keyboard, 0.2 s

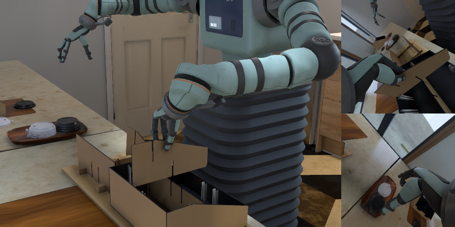R -323 279 1513, 0 100 0, -85 0 -52, 81, tips 13 -10 103, 18 89 104, 3 90 105. L -12 371 941, -5 100 7, 60 8 -80, 0, tips 13 -33 104, 21 -43 106, 3 -44 105. Base. Camera 556, 0 30 95, 100 0 0

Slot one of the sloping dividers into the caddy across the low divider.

L> a2 f11 s1
